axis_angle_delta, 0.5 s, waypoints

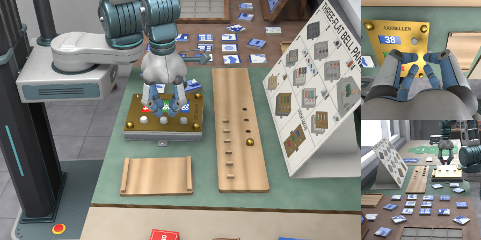R 346 -335 95, 0 0 -100, -74 -68 0, 25, tips 0 -22 157, 21 0 157, 0 23 158, -22 0 157. Base. Camera 381 -1247 725, 0 81 -59, 100 -2 -3

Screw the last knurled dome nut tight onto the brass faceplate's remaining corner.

position: 7.3 -1.9 -0.5; rotation: 0.01 0.00 1.00 63.2; gripper: 2.6; thumb: 0.0 0.0 0.0; index: 0.0 0.0 0.0; middle: 0.0 0.0 0.0; ring: -0.1 0.0 0.0
base: 0.0 0.0 0.0
